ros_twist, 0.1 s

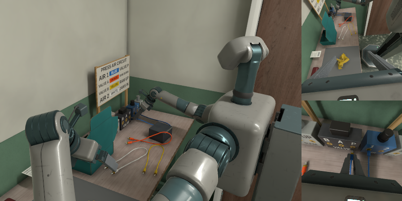R 809 -451 859, 54 9 -84, 17 -99 0, 12. L 367 386 1186, 16 -62 -77, -97 -26 0, 128. Base. Camera -88 813 1649, 48 -78 -39, -84 -54 5

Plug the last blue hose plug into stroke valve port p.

right_twist: {linear: {x: 0.044, y: 0.005, z: 0.001}, angular: {x: 0.00, y: 0.00, z: 0.00}}
right_gripper: {position: 0.000}
left_twist: {linear: {x: 0.000, y: 0.000, z: 0.000}, angular: {x: 0.00, y: 0.00, z: 0.00}}
left_gripper: {position: 0.128}
cmd_vel: {linear: {x: 0.000, y: 0.000}, angular: {z: 0.00}}
